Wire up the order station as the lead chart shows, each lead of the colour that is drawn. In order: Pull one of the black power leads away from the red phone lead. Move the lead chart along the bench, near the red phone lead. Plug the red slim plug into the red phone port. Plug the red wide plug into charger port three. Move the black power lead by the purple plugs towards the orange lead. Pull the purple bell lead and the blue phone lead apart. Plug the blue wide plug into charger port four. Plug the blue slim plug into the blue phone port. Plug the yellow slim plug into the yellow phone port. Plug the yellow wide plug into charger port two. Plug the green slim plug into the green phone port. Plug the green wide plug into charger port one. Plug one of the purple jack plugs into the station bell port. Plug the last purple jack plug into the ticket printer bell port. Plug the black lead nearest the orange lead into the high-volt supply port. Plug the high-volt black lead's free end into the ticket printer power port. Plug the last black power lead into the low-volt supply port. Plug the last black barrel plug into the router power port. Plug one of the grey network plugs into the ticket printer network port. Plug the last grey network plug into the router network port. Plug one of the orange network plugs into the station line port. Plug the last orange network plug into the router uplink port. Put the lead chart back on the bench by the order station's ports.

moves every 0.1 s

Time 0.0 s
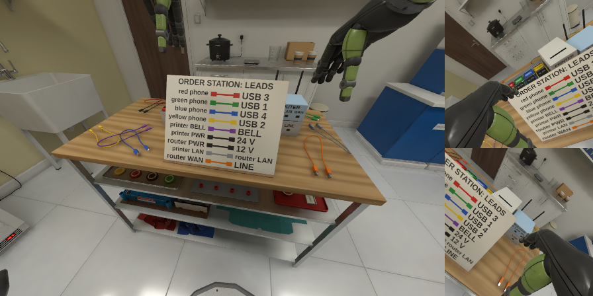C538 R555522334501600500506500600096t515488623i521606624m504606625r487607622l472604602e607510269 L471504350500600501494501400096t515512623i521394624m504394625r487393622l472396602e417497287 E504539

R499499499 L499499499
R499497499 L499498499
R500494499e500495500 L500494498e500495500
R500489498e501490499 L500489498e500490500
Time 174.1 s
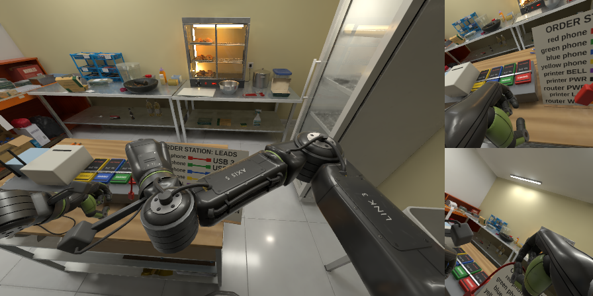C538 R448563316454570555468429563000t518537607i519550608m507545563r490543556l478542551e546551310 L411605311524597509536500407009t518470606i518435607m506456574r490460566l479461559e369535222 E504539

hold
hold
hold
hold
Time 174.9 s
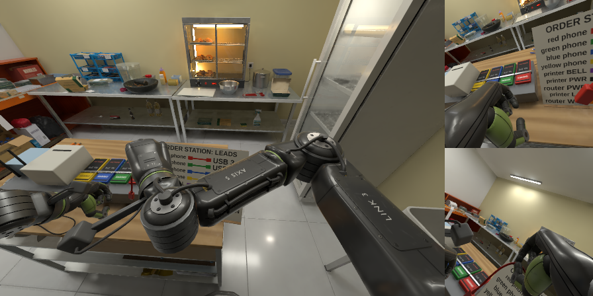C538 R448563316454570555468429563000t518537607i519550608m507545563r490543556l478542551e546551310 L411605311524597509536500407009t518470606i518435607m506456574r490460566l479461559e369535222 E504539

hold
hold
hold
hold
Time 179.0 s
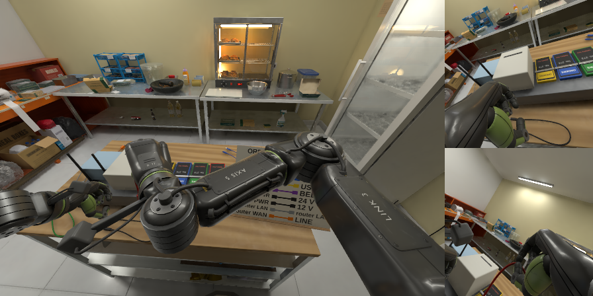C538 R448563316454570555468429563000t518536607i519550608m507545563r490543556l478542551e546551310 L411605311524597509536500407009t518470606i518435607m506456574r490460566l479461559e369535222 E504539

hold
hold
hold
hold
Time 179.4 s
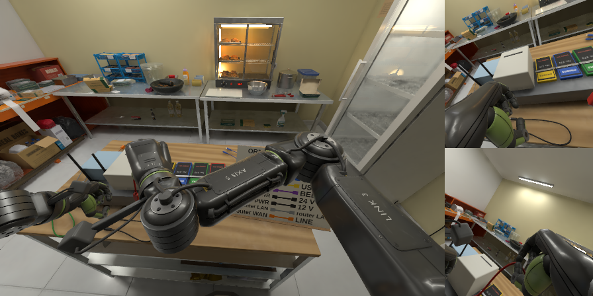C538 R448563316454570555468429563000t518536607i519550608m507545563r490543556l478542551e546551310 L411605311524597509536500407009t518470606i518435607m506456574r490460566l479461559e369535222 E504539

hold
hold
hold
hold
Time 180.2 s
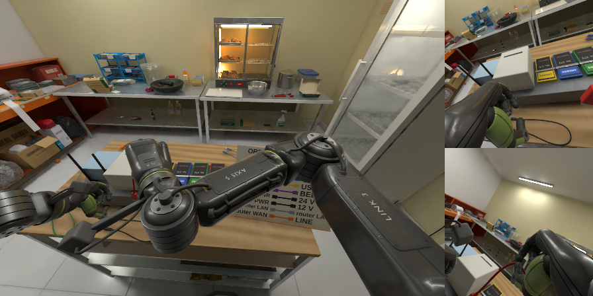C538 R448563316454570555468429563000t518536607i519550608m507545563r490543556l478542551e546551310 L411605311524597509536500407009t518470606i518435607m506456574r490460566l479461559e369535222 E504539

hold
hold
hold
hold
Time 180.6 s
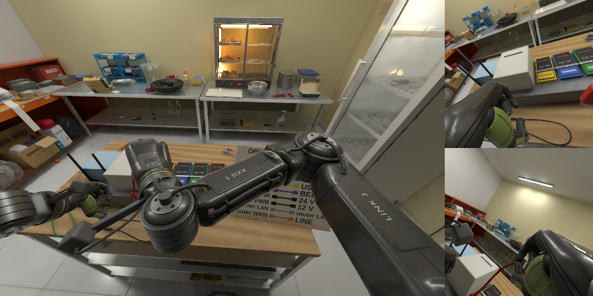C538 R448563316454570555468429563000t518536607i519550608m507545563r490543556l478542551e546551310 L411605311524597509536500407009t518470606i518435607m506456574r490460566l479461559e369535222 E504539

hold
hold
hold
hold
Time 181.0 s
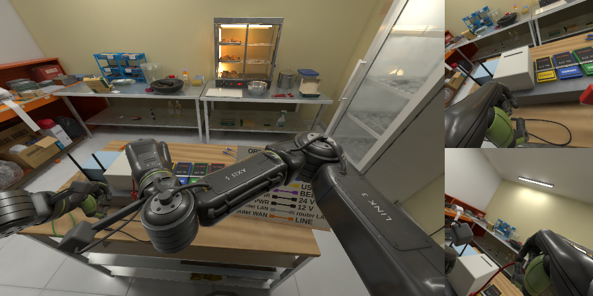C538 R448563316454570555468429563000t518536607i519550608m507545563r490543556l478542551e546551310 L411605311524597509536500407009t518470606i518435607m506456574r490460566l479461559e369535222 E504539

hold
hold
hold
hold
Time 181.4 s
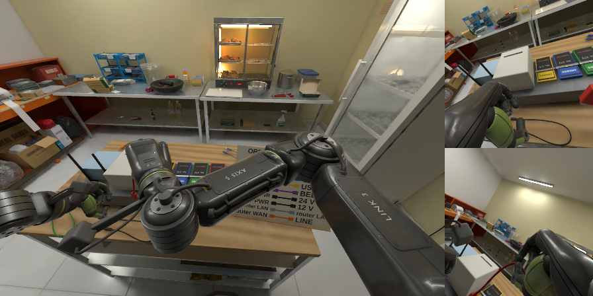C538 R448563316454570555468429563000t518536607i519550608m507545563r490543556l478542551e546551310 L411605311524597509536500407009t518470606i518435607m506456574r490460566l479461559e369535222 E504539

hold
R500507504498502500500
R499515509495503499500
R498519512493504499500
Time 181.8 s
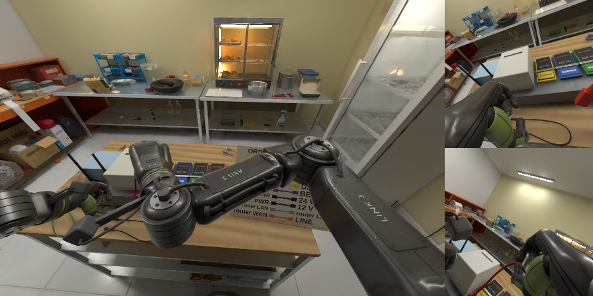C538 R447568319456573553470433568000t518536607i519550608m507545563r490543556l478542551e546553310 L411605311524597509536500407009t518470606i518435607m506456574r490460566l479461559e369535222 E504539

R499520513493504499500
R503522511493505499500e500510500
R509522509492505498500e503509500
R516523507491505498500e508511500
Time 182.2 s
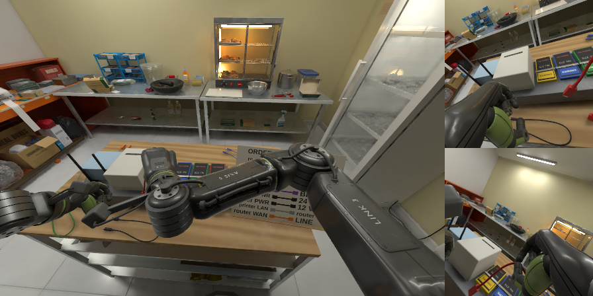C538 R449578324462580546473442577000t518536607i519550608m507545563r490543556l478542551e546558309 L411605311524597509536500407009t518470606i518435607m506456574r490460566l479461559e369535222 E504539

R523524504491506498500e513514500
R527523500491506498500e516511500
R528522499491505498500
R529522499491505498500
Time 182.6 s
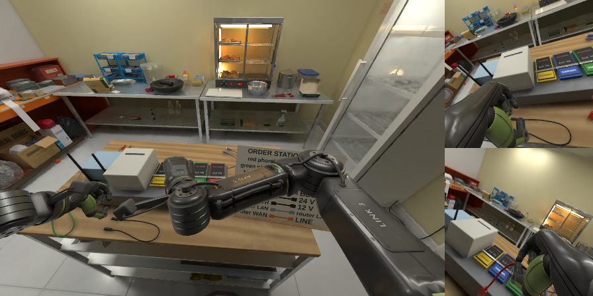C538 R461589324467587538479454586000t518536607i519550608m507545563r490543556l478542551e553564309 L411605311524597509536500407009t518470606i518435607m506456574r490460566l479461559e369535222 E504539

R529522499492506499500
R529522499492506498500
R529522499492505498500e520510496
R529522498491505498500e522508496
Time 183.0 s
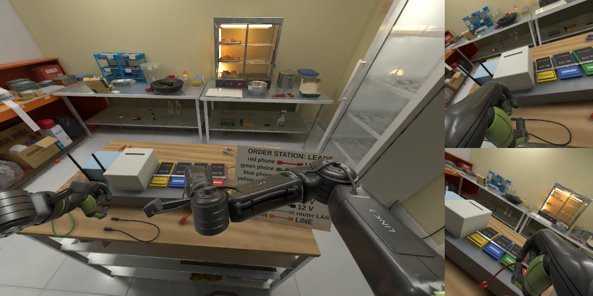C538 R473600324472591529485466593000t518536607i519550608m507545563r490543556l478542551e563570308 L411605311524597509536500407009t518470606i518435607m506456574r490460566l479461559e369535222 E504539

R529522498491506498500e521509495
R526523497492506498500e518512494
R523524497492505498500e516511494
R520525496492505498500e513511494
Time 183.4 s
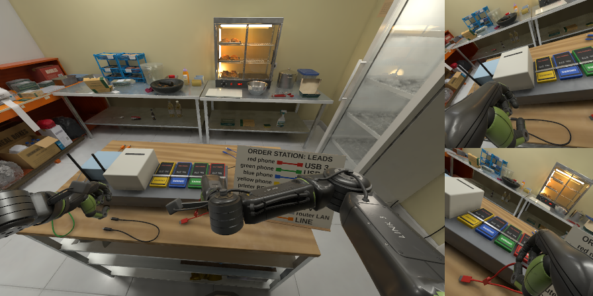C538 R484611323477595519493478597000t518536607i519550608m507545563r490543556l478542551e571574305 L411605311524597509536500407009t518470606i518435607m506456574r490460566l479461559e369534222 E504539

R517525494492505498500e510512494
R515525493492505498500e508512494
R514525493492505499500e507512494
R512526493493505499500
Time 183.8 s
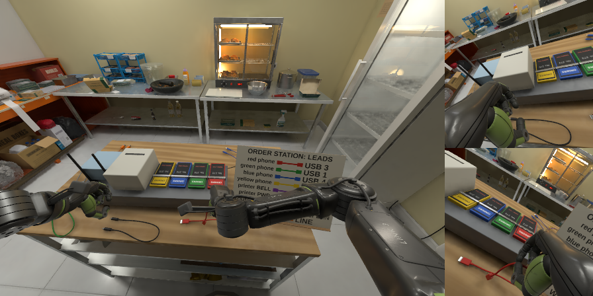C538 R490622320480598509500490600000t518536607i519550608m507545563r490543556l478542551e575579303 L411605311524597509536500407009t518470606i518435607m506456574r490460566l479461559e369534222 E504539

R510527493493504498500
R505526493494504498500
R500525493495503499500
R495522493497502500500e491511497
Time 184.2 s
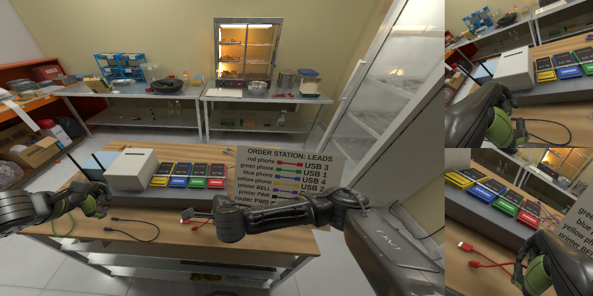C538 R492634317483598502505499600000t518536607i519550608m507545563r490543556l478542551e575586300 L411605311524597509536500407009t518470606i518435607m506456574r490460566l479461559e369535222 E504539

R491520493499501500500e488509499
R487519494
R486517494
R486516494
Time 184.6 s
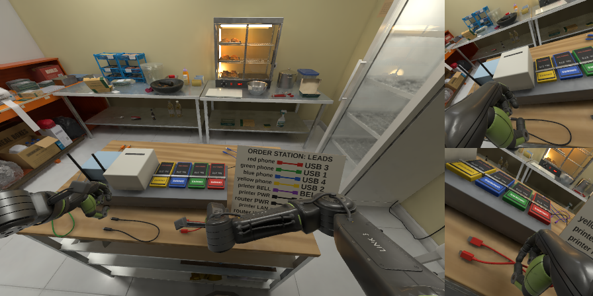C538 R486642314483599501505499600000t518536607i519550608m507545563r490543556l478542551e570591299 L411605311524597509536500407009t518470606i518435607m506456574r490460566l479461559e369535222 E504539

R485516495
R486516495
R489515495
R494514496499500500500
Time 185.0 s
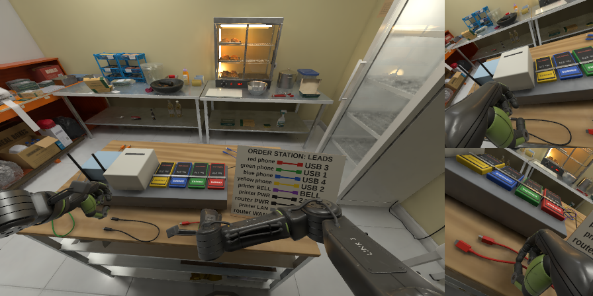C538 R480650312483599501505500600000t518536607i519550608m507545563r490543556l478542551e563596297 L411605311524597509536500407009t518470606i518435607m506456574r490460566l479461559e369535222 E504539

R498512498
R500511499e497502499
R501509499
R501505500
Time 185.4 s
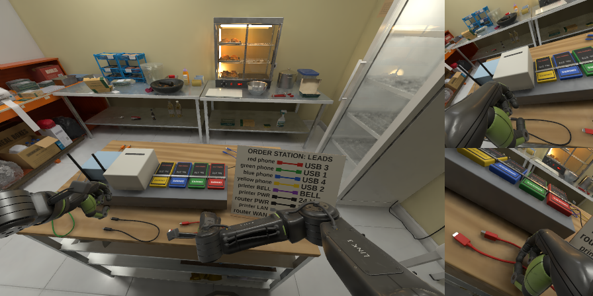C538 R480655312483599501505500600000t518536607i519550608m507545563r490543556l478542551e562597296 L411605311524597509536500407009t518470606i518435607m506456574r490460566l479461559e369535222 E504539

hold
hold
hold
R500501499
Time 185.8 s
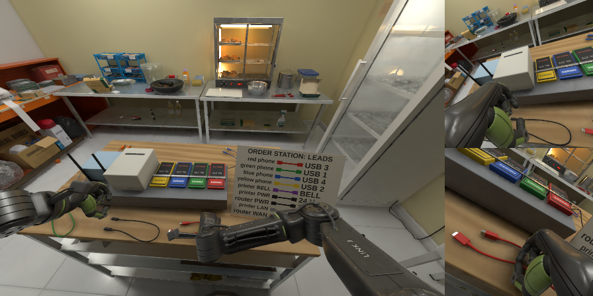C538 R480655312483599501505500600000t518536607i519550608m507545563r490543556l478542551e562597296 L411605311524597509536500407009t518470606i518435607m506456574r490460566l479461559e369535222 E504539

R500504500r500500501
Rt500502498i500500498m500500502r500499502l500499501
Rt500497500i499508500m500500504r500498506l501498505
Rt500493500i498514500m500500507r500498508l500499505
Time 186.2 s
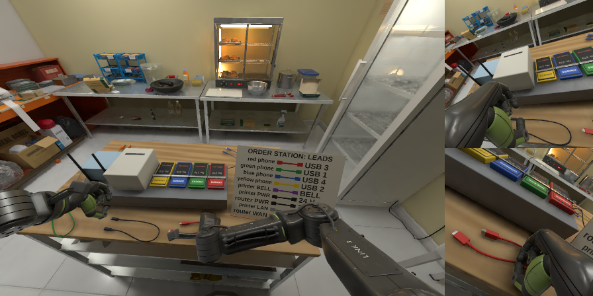C538 R480656313483599501505500600000t518536606i519554607m507544566r490541560l479540554e562598296 L411605311524597509536500407009t518470606i518435607m506456574r490460566l479461559e369535222 E504539

Rt500492501m500499505l500499504
Rt500495500m500500503r500499504
Rm500500502r500500502l500500502
Rm500500504
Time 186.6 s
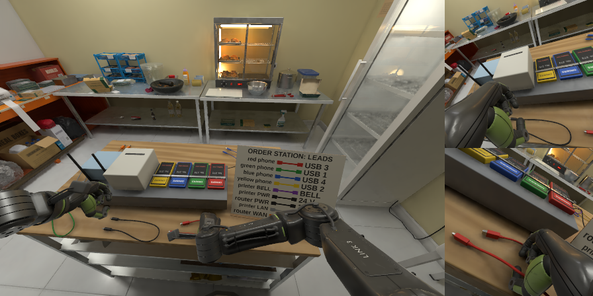C538 R480656313483599501505500600010t518529606i518564608m507544571r490540566l478540558e562598296 L411605311524597509536500407009t518470606i518435607m506456574r490460566l479461559e369535222 E504539

R501500499l501500502
R501501499
R501503499
R501503499
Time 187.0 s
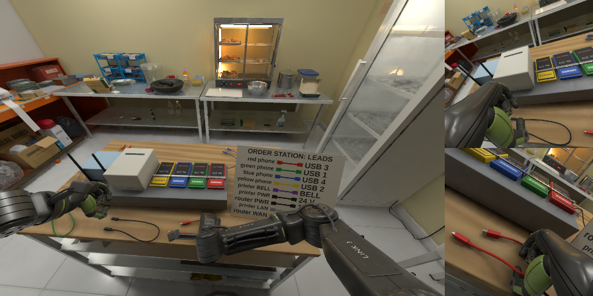C538 R480657313483599501505500600010t518529606i518564607m507544574r490540566l479540559e562598296 L411605311524597509536500407009t518470606i518435607m506456574r490460566l479461559e369535222 E504539

R501504499
Rt500500501
R501504499500500500500
Ri500500501
hold
Rt499494502i499506501
R501501499t499493502i499507501
